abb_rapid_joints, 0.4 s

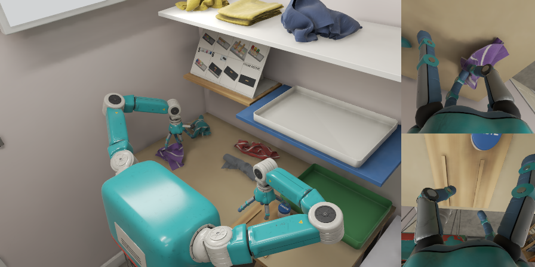R joints 96 66 -75 126 -77 86 30, 370 -197 120, -1 -1 -100, -64 -77 1, 60, tips 0 -37 123, 96 0 109, 0 36 123, -96 0 108. L joints 116 88 -120 104 -70 70 -74, 446 430 94, -1 -1 -100, -20 -98 1, 0, tips 0 6 122, 81 0 120, 0 -7 122, -76 0 122. Torso joints 304. Base. Camera -340 -722 1153, 51 62 -59, 73 -68 -8
T_ROB_R: MoveAbsJ [95.7,66.2,-74.6,126.4,-77.1,86.0,30.3], vmax, fine, tool0;
T_ROB_R: g_MoveTo 60.1;
T_ROB_R: Set_thumb [0.0,-37.0,123.1];
T_ROB_R: Set_index [95.6,0.0,108.7];
T_ROB_R: Set_middle [0.0,36.5,122.8];
T_ROB_R: Set_ring [-96.1,0.0,108.4];
T_ROB_L: MoveAbsJ [115.7,88.2,-119.8,103.6,-69.8,69.9,-74.1], vmax, fine, tool0;
T_ROB_L: g_MoveTo 0.0;
T_ROB_L: Set_thumb [0.0,5.8,121.9];
T_ROB_L: Set_index [81.0,0.0,120.0];
T_ROB_L: Set_middle [0.0,-7.3,121.5];
T_ROB_L: Set_ring [-75.5,0.0,121.9];
Set_torso [304.2];
Set_base [0.0,0.0,0.0];

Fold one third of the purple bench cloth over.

T_ROB_R: g_MoveTo 60.4;
T_ROB_R: Set_thumb [0.0,-37.6,122.8];
T_ROB_R: Set_index [95.9,0.0,108.4];
T_ROB_R: Set_middle [0.0,36.1,122.6];
T_ROB_R: Set_ring [-95.7,0.0,109.0];
T_ROB_L: MoveAbsJ [126.1,87.9,-118.0,107.6,-65.5,78.3,-65.4], vmax, fine, tool0;
T_ROB_L: Set_thumb [0.0,-8.9,112.5];
T_ROB_L: Set_index [85.0,0.0,117.2];
T_ROB_L: Set_middle [0.0,12.0,108.1];
T_ROB_L: Set_ring [-75.8,0.0,121.7];
Set_base [-0.1,0.0,0.0];
